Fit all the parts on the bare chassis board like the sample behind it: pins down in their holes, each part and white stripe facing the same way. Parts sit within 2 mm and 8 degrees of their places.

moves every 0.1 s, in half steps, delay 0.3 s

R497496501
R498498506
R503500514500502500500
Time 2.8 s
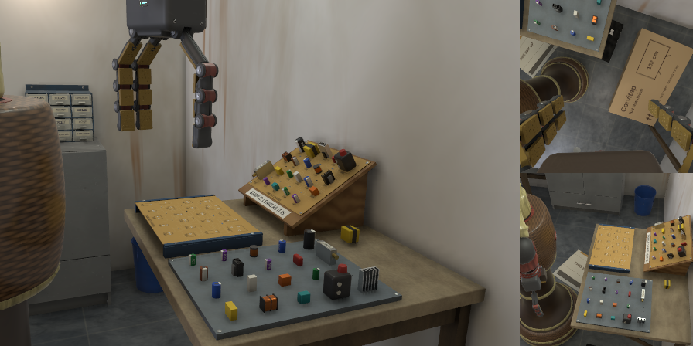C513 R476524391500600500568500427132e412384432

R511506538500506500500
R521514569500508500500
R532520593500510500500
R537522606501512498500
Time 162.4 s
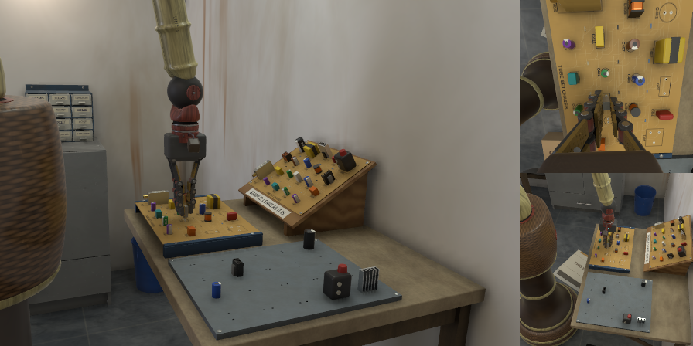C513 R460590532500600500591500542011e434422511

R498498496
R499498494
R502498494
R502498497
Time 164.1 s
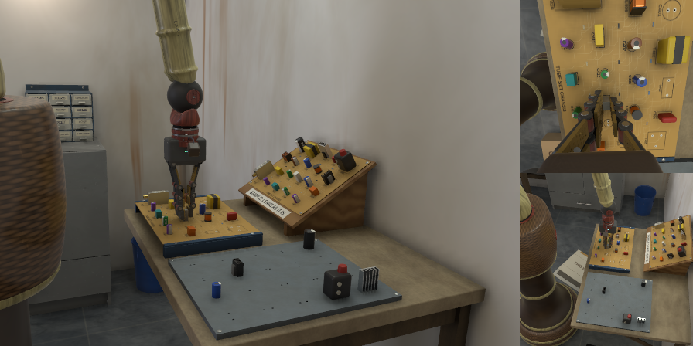C513 R460592532500600500591500542013e434424512

R498494499
R498488499
R501476496
R503454488
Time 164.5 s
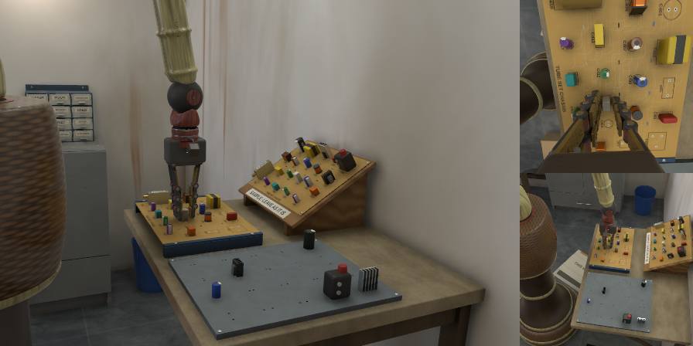C513 R460592532500600500591500542021e434424512

R507436471500500500506
R519428438
R529434406
R537450386
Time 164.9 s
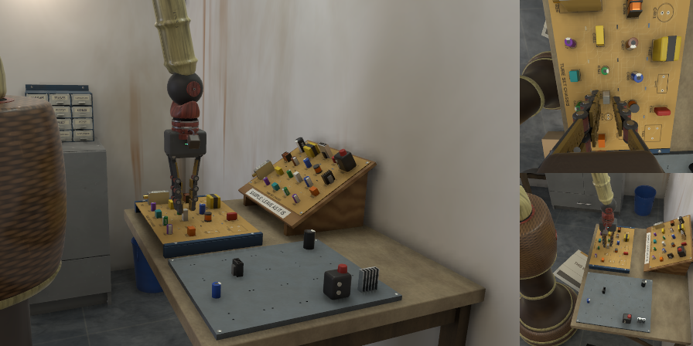C513 R460583529500600500591500542021e432416507

R540470378
R540486375
R541496373
R539502372
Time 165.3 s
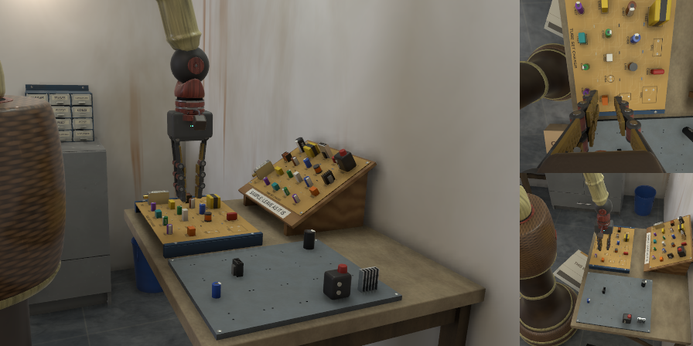C513 R467573507500600501591500542027e433407490

R538506374
R538518374
R538532374
R537548376
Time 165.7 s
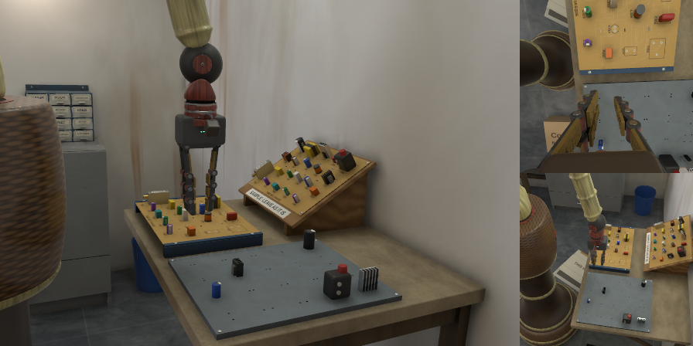C513 R476573480499600501591500542027e439407472

R536554385
R529552406
R519542431
R507526464
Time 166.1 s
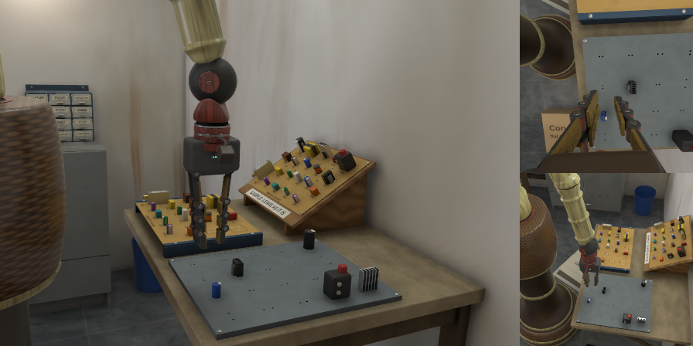C513 R485583454499600501591500542027e448416455

R501512488
hold
hold
hold
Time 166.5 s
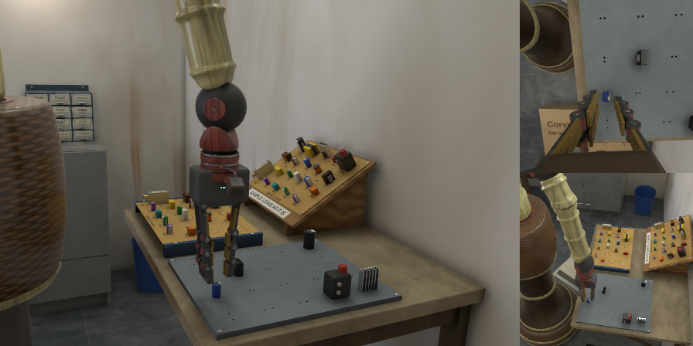C513 R488589444500600501591500542027e451422449

hold
hold
hold
R496498502
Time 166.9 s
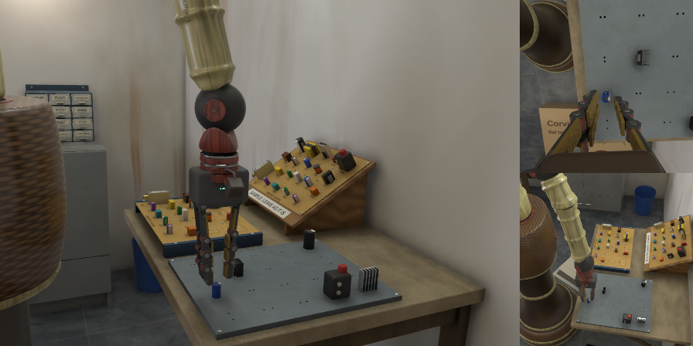C513 R488589444500600500591500542027e451423449

hold
hold
R497496501
hold
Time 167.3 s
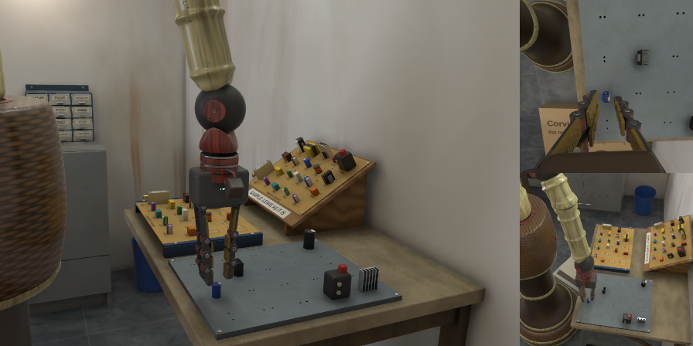C513 R487590444500600500591500542027e452423449

R497498501
R497506501
R497516501
R497524501
R497526501500500500481
R496520499
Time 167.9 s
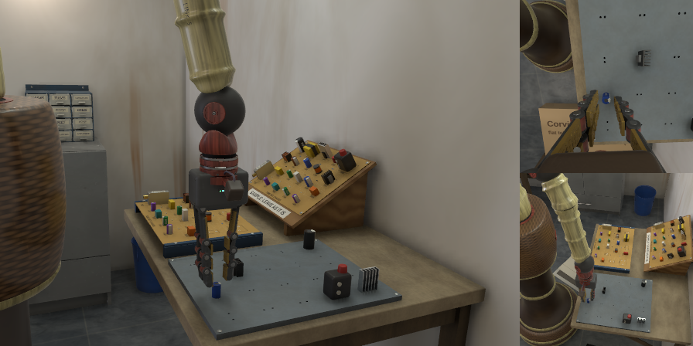C513 R487592445500600500591500542027e453425449

R497508501
R497502501
hold
R498500499
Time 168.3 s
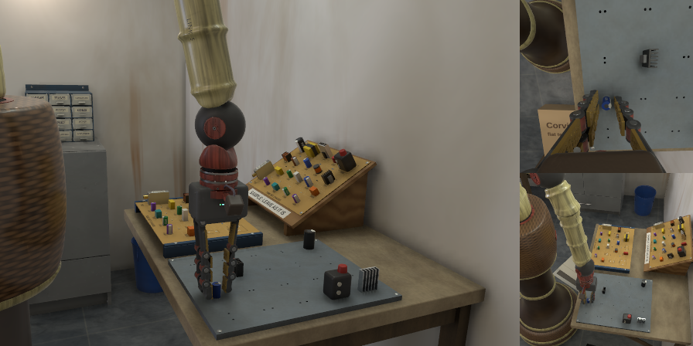C513 R487596445499600500591501542027e455429449

hold
R498500499
hold
R497500501
